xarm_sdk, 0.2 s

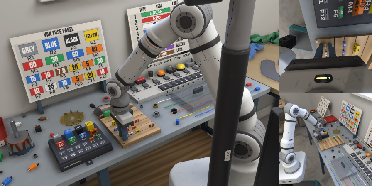R 332 348 35, -1 0 -100, 94 34 -1, 18. Camera -521 417 725, 85 -14 -50, -20 -98 -5
arm.set_servo_cartesian([331.7, 347.7, 34.8, -179.5, 0.0, 109.7])
arm.set_gripper_position(141)

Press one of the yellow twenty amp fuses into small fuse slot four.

arm.set_servo_cartesian([331.7, 348.1, 33.1, -179.5, -0.1, 109.5])
